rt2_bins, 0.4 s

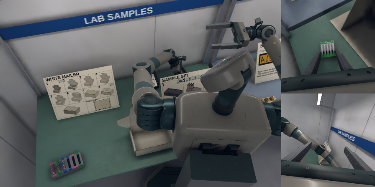R 527 -43 562, -7 100 -7, 100 7 4, 128. L 709 -14 26, -6 -57 -82, -99 11 0, 56. Base. Camera -359 239 1292, 58 5 -81, 6 -100 -2

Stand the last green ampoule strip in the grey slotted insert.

0 128 129 128 128 128 128 0 110 125 199 118 134 123 156 128 128 128
